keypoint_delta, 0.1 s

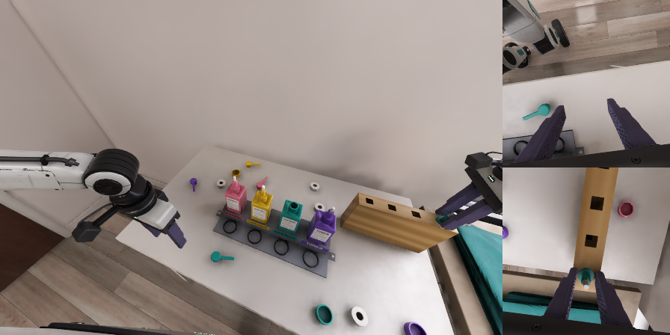R 529 418 225, 0 100 0, 37 0 93, 32. L -225 459 192, 0 100 0, -93 0 37, 72. Base. Camera 587, 0 71 71, 100 0 0

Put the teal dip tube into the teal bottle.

R500500500500500500500500500 L500500500500500500500500500 B500500500
